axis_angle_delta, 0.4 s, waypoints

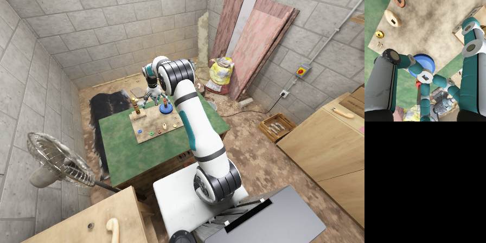R 716 33 184, 0 0 -100, 98 -21 0, 26, tips 0 -21 131, 94 -31 143, 13 17 132, -13 17 132, -90 -29 145. Base. Camera 10 156 894, 53 -25 -81, -42 -91 0

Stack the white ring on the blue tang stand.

position: 3.9 -6.3 4.5; rotation: -0.10 0.10 0.99 0.5; gripper: 1.2; thumb: 0.0 0.3 -0.1; index: -0.4 0.2 0.2; middle: -0.3 -0.3 -0.3; ring: 0.2 -0.3 -0.2; little: 0.1 0.0 0.1
base: 0.0 0.0 0.0
